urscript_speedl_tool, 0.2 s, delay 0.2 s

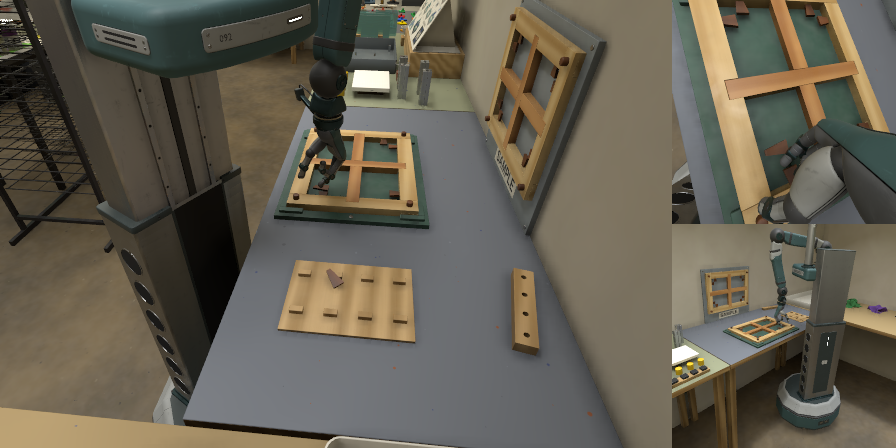R -50 507 825, -54 80 -26, 72 60 34, 28, tips 15 17 124, 15 77 125, 6 43 74. Base. Camera 1366, 1 62 79, 100 -1 0

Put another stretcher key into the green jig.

speedl(in_tool([0.013, 0.020, 0.012, 0.00, 0.00, 0.00]), a=5)
rq_move(180)
set_thumb([0.000, 0.000, 0.000])
set_index([0.000, 0.000, 0.000])
set_middle([0.000, 0.000, 0.000])
set_base([0.000, 0.000, 0.00])
